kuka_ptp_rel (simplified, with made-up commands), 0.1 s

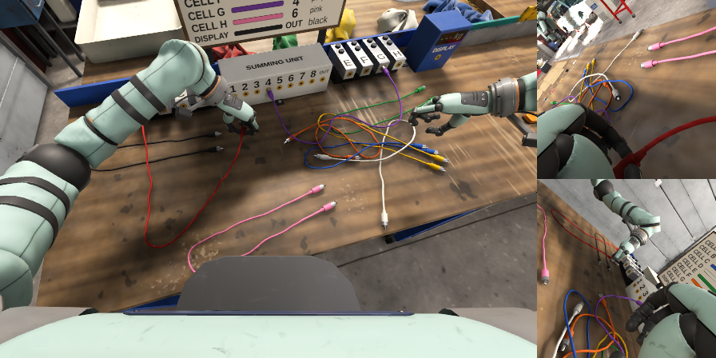R joints 17 65 1 100 139 -90 -32, 430 -322 143, 9 28 -96, 28 91 30, 13, tips 14 21 90, 14 58 92, 5 36 62. L joints 54 35 -41 89 113 -93 -20, 474 62 69, -1 0 -100, 11 99 0, 2, tips 15 -28 90, 16 -48 92, 5 -37 53. Torso joints 272. Base. Head 0 57. Camera 110 -1 529, 46 0 -89, 0 -100 0

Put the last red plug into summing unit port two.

R: GRIP(13.1)
L: PTP_REL {A1 1.18, A2 -1.25, A3 -0.25, A4 -2.11, A5 -4.38, A6 2.91, A7 4.54}
L: GRIP(0.0)
